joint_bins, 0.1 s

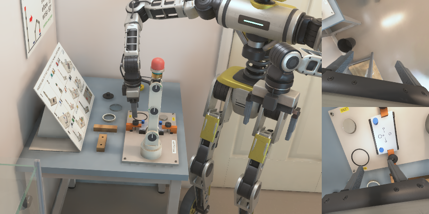R joints 42 73 -74 106 75 -67 91, 324 -349 80, -9 7 -99, 84 54 -4, 63. L joints 90 38 -76 77 -93 104 -142, 528 235 353, 0 0 -100, 0 100 0, 110. Torso joints 455. Base. Camera 1469 452 936, -74 -44 -51, -55 83 8

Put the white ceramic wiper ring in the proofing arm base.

129 130 131 111 140 127 93 163 128 128 128 128 128 128 128 255 128 128 128 128
